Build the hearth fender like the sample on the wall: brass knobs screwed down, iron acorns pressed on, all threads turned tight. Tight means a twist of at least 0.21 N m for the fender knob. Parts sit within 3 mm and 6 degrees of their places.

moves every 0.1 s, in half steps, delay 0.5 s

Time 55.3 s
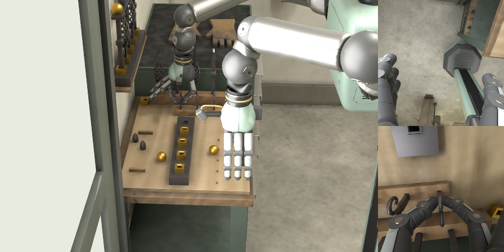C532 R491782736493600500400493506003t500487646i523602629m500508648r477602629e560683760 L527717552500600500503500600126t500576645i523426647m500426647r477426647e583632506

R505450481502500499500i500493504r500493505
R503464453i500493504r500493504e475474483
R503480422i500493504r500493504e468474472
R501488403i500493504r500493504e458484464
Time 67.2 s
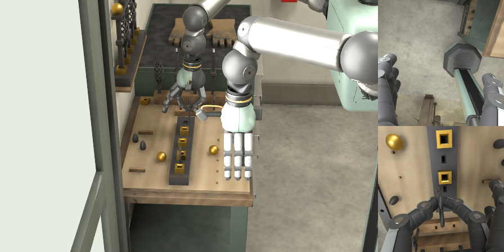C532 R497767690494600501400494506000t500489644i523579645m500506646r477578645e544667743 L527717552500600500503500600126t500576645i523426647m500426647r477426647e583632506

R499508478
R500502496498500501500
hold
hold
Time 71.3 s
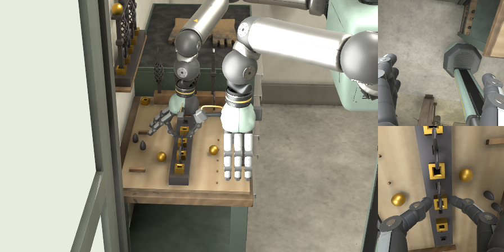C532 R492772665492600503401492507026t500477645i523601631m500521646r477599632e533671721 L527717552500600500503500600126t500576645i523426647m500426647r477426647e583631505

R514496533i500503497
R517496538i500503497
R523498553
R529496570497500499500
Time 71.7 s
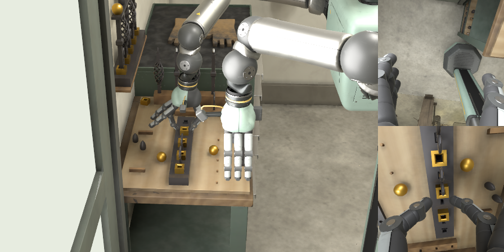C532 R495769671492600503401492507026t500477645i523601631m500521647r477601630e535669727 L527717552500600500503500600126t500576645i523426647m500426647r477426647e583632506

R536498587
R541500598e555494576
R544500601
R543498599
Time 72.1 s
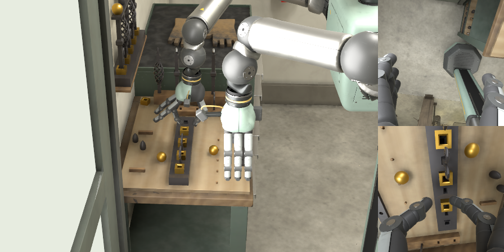C532 R498769678492600503401492507025t500477645i523601631m500521647r477602629e538668732 L527717552500600500503500600126t500576645i523426647m500426647r477426647e583632506

R541500598
R540500596499500498500
R542500597
R541500593498500501500e582502552
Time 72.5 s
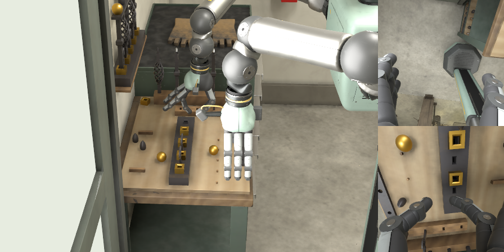C532 R506769699493600502401493507025t500477645i523601631m500521647r477602629e551667752 L527717552500600500503500600126t500576645i523426647m500426647r477426647e583631505

R534500577
R525498557
R513498529
hold
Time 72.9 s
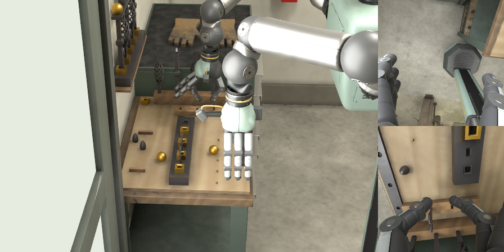C532 R514769718494600501400494507025t500477645i523601631m500521647r477602629e564669763 L527717552500600500503500600126t500576645i523426647m500426647r477426647e582631506

hold
hold
hold
hold
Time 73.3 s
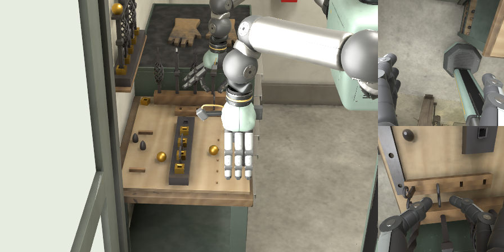C532 R521769733493600500400493507025t500477645i523601631m500521647r477602629e579670773 L527717552500600500503500600126t500576645i523426647m500426647r477426647e582631506

hold
hold
R502498499
hold
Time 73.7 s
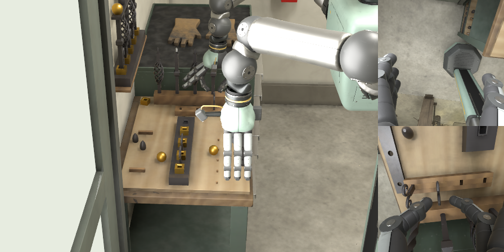C532 R520769733493600501400493507025t500477645i523601631m500521647r477602629e580670773 L526717552500600500503500600126t500576645i523426647m500426647r477426647e582631506

hold
R503514501t500501501i500502498m500498500
R503530503t500504501m500494500
R505540502499500498500t500505500
R503540503t500506500m500494500
R503538501t500506500m500494500
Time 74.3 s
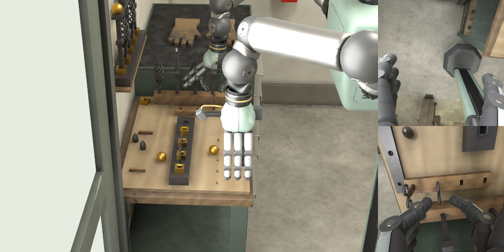C532 R521769733493600501400493507025t500477645i523601631m500521647r477602629e580670773 L527717552500600500503500600126t500576645i523426647m500426647r477426647e582631506

R503530501t500505500m500494500
R503518501t500506500m500494500
R502510499t500506500m500494500
Rt500506500m500494500
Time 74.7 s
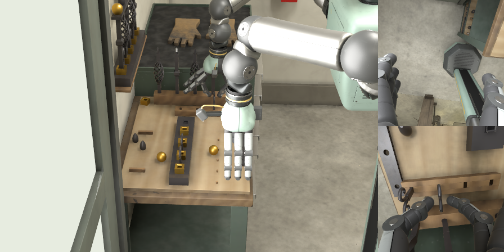C532 R521777734494600500400494507016t500481645i523600632m500515647r477602629e579673772 L527717552500600500503500600126t500576645i523426647m500426647r477426647e582631506

R502500499t500504498m500493497
Rt500510495i500500499m500481490r500497503
Rt500517490i500497503m500471481r500495504
Rt500520489i500494504m500469480r500494505
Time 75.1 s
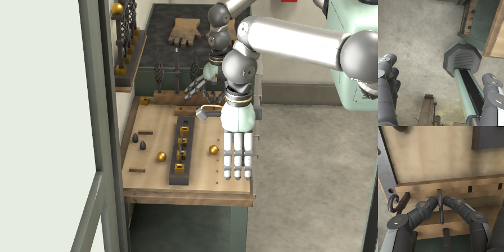C532 R521782734494600500400494507004t500487645i523600632m500509647r477602629e578674772 L527717552500600500503500600126t500576645i523426647m500426647r477426647e582631506

R502494499t500520489i500494504r500494505
R504478498t500520490i500494505r500494505
R504458498i500493504r500493505
R502450499i500493504r500493504
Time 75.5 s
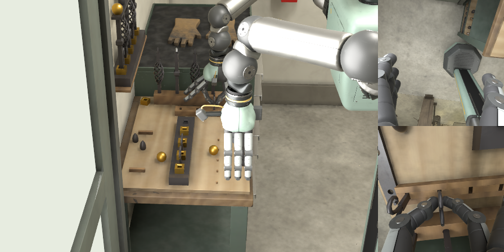C532 R521782734494600501400494507001t500489645i523598633m500507647r477601630e578675772 L527717552500600500503500600126t500576645i523426647m500426647r477426647e582631506

R499452492i500494504r500493504e497478497
R487464471i500493504r500493504
R472478447r500493504
R462488427502498499500i500498501r500493504
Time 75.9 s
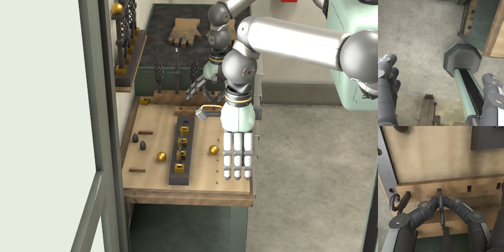C532 R521779734494600500400494507000t500490644i523591638m500507647r477594636e578674772 L527717552500600500503500600126t500576645i523426647m500426647r477426647e582631506

R457490416i500498500r500493503
R455488413
R456488414i500498501e425488439
R456488414e427488432
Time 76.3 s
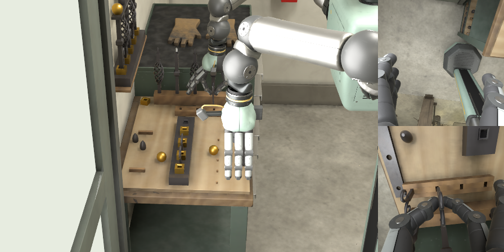C532 R519770730494600500400494507000t500490644i523583643m500507647r477585641e578670772 L527717552500600500503500600126t500576645i523426647m500426647r477426647e582632506

R454488415e432490429
R454490415
R457492421
R467500440
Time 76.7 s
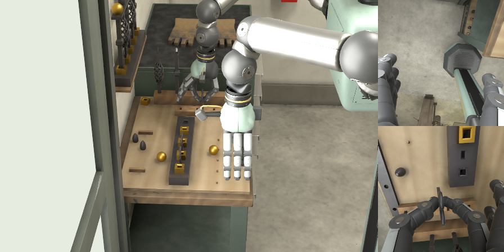C532 R509769712494600501400494506000t500490644i523579644m500507647r477578645e562669762 L526717552500600500503500600126t500576645i523426647m500426647r477426647e582632506

R481508460
R492506482
hold
hold
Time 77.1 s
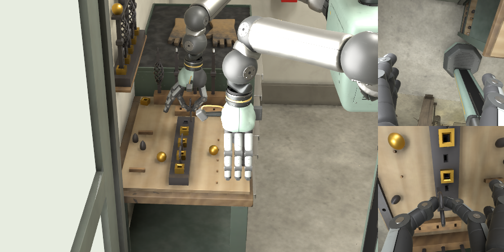C532 R497767691494600501400494506000t500490644i523579645m500507647r477577645e544667743 L527717552500600500503500600126t500576645i523426647m500426647r477426647e583632506

hold
hold
hold
hold
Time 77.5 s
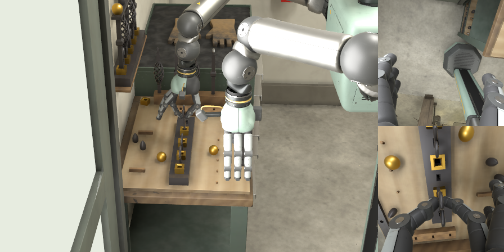C532 R494768686494600501400494506000t500490644i523579645m500507647r477577645e541668738 L527717552500600500503500600126t500576645i523426647m500426647r477426647e583632506

R501498502
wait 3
R501514488499502503500
R501530478498504505500
R500532480497504503500
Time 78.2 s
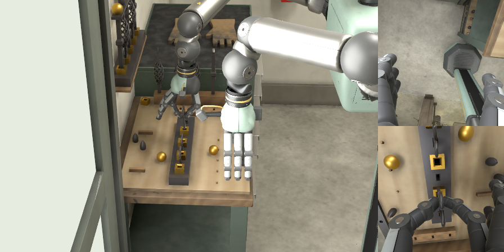C532 R494768686494600501400494506000t500490644i523579645m500507647r477577645e541668738 L527717552500600500503500600126t500576645i523426647m500426647r477426647e583632506

R500524489499504503500
R500522496
R502524499
R503530501e492512492
R503530501
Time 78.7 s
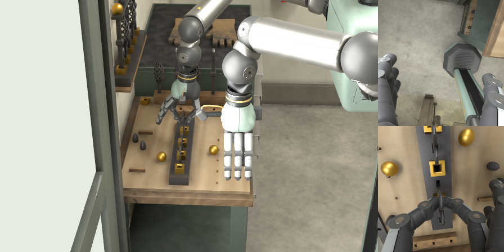C532 R493773683492600500401492508000t500490644i523579645m500507647r477577645e540671737 L527717552500600500503500600126t500576645i523426647m500426647r477426647e583632506

R503518501
R503506501
hold
hold
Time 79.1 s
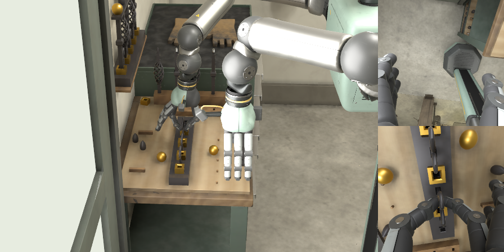C532 R493778682491600500401491509000t500490644i523579645m500507647r477577645e539674736 L527717552500600500503500600126t500576645i523426647m500426647r477426647e583632506

Rt500510496m500483492
R503498501t500499500m500499500
Rm500501500
hold
Rt500500499m500500499
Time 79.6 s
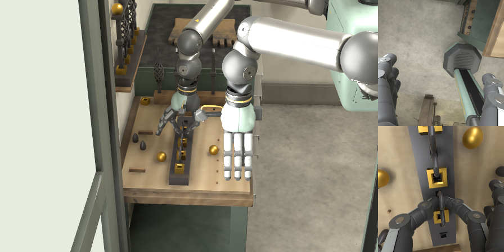C532 R493781682491600500401491509000t500490644i523579645m500507647r477577645e539675735 L527717552500600500503500600126t500576645i523426647m500426647r477426647e583632506

Rt500499499i500502499m500501499r500502499
Rt500495500i500503499m500505499r500503499
Rt500490500i500513493m500510499r500514493
Rt500488501i500514492m500512500r500517491
Ri500511493r500516490
Ri500507495r500511492
Rt500498500i500505496r500505496
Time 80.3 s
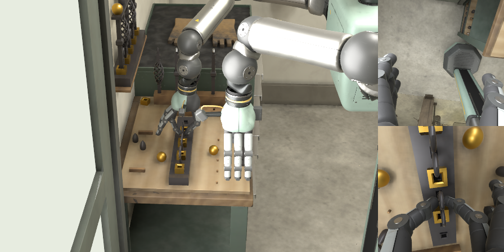C532 R493781682491600500401491509004t500488644i523579645m500510647r477577645e539675735 L527717552500600500503500600126t500576645i523426647m500426647r477426647e583632506

Ri500504496r500504497
Ri500504497r500504496
R501492502i500504496e499494498 L503492501e496492502
R503478501i500504497r500504496e499480498 L503478501e496478502
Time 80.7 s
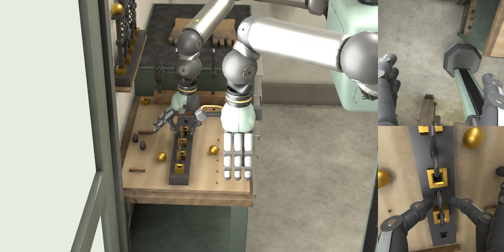C532 R493781682491600500401491509027t500476645i523594637m500521646r477596635e539675735 L527717552500600500503500600126t500576645i523426647m500426647r477426647e583632506

R503462501i500504497r500504496e499466498 L503460501e497462503
R503448501e500456500 L503448503e497454503
R503448501i500504496e500456500 L503448503e497454503
R503452501i500503497e499458498 L503454501e497456503
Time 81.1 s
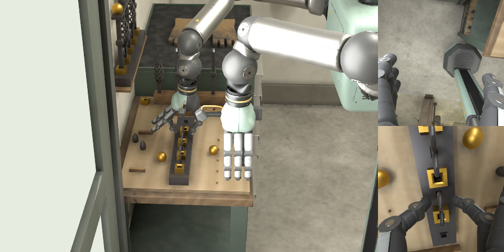C532 R493781682491600500401491509029t500475645i523596635m500523646r477600632e539675735 L527717552500600500503500600126t500576645i523426647m500426647r477426647e583632506

R503462503e499462498 L503460501e495460502
R501462502e499462498 L503460501e495460502
R501462502e498462496 L503462501e495460502
R503464501e498466496 L503466503e495460502
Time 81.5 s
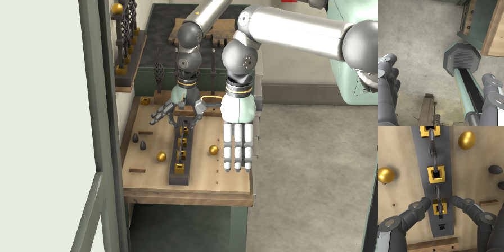C532 R493772682491600500401491509029t500475645i523600632m500523646r477599632e539666735 L527708552500600500503500600126t500576645i523426647m500426647r477426647e583623506

R503476501e498474496 L503478503e492468501
hold
R503500501
hold
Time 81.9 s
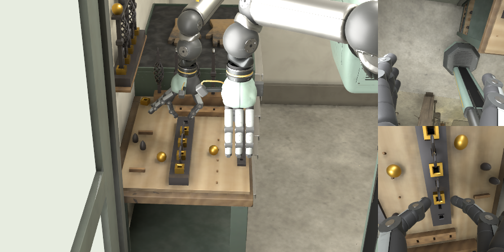C532 R493764682491600500401491509029t500475645i523602629m500523646r477599632e539657735 L527699552500600500503500600126t500576645i523426647m500426647r477426647e583614506

hold
hold
R502490525502474499500t500499500m500501500
R499482548504448498500
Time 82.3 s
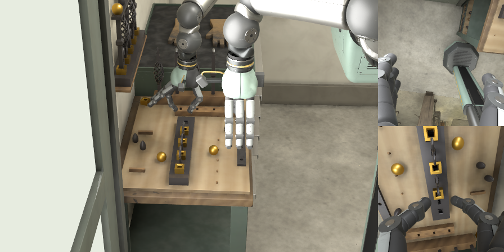C532 R493760682491600500401491509029t500475645i523602629m500523646r477599632e539654735 L527696552500600500503500600126t500576645i523426647m500426647r477426647e583610506

R497480558504434498500m500501500
R497480558505430498500e512466519
R496480556505428498500
R496478556505426498500
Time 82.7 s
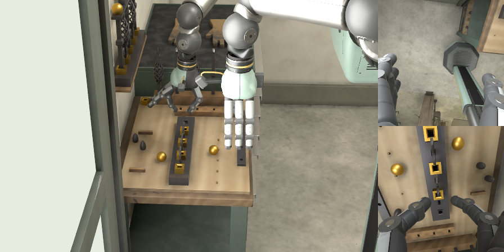C532 R493760682491600500401491509029t500475645i523602629m500523646r477599632e539654735 L526696552500600500503500600126t500576645i523426647m500426647r477426647e583610506

R500480559505426496500
R496478561503426497500
R496480561504428498500
R498478560504428498500
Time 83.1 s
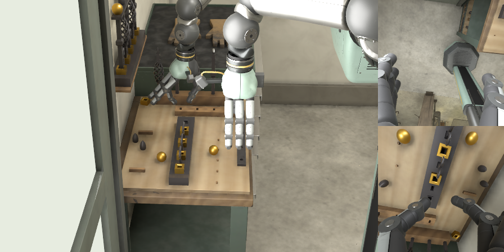C532 R493757693493600500407493465031t500475645i523602629m500523647r477599632e542649741 L527696552500600500503500600126t500576645i523426647m500426647r477426647e583610505

R497478558503428497500e511488510
R495478559501426497500e513500514
R497478558501426497500e514504516
R498478560502426499500e514504516
